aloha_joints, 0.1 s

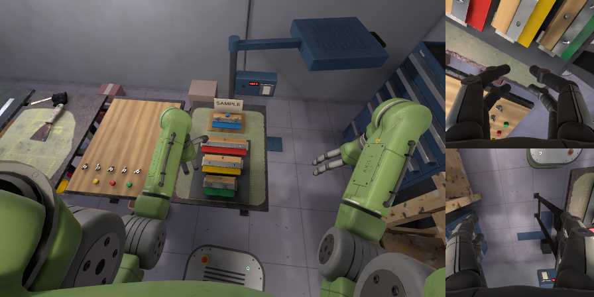R joints 18 -31 96 51 111 158 3, 434 -311 204, 0 0 -100, 0 100 0, 126, tips 18 -74 147, 18 74 147, -18 74 147, -18 -74 147. L joints 1 -38 86 55 46 -128 78, 430 202 93, -1 -1 -100, -84 -54 1, 30, tips 18 23 147, 18 -23 146, -18 -23 146, -18 23 147. Torso joints 748. Base. Camera 101 11 780, 52 9 -85, 17 -99 0
[0.019, -0.670, 1.502, 0.952, 0.811, -2.242, 1.355, 0.24, 0.018, 0.023, 0.147, 0.018, -0.023, 0.146, -0.018, -0.023, 0.146, -0.018, 0.023, 0.147, 0.311, -0.544, 1.681, 0.896, 1.936, 2.763, 0.054, 1.00, 0.018, -0.074, 0.147, 0.018, 0.074, 0.147, -0.018, 0.074, 0.147, -0.018, -0.074, 0.147, 0.748, 0.000, 0.000, 0.000]

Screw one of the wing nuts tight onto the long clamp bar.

[0.161, -0.653, 1.495, 0.940, 0.792, -2.227, 1.385, 0.24, 0.018, 0.023, 0.147, 0.018, -0.023, 0.146, -0.018, -0.024, 0.147, -0.018, 0.023, 0.147, 0.311, -0.544, 1.680, 0.897, 1.936, 2.763, 0.055, 1.00, 0.018, -0.074, 0.147, 0.018, 0.074, 0.147, -0.018, 0.074, 0.147, -0.018, -0.074, 0.147, 0.748, 0.000, 0.000, 0.000]
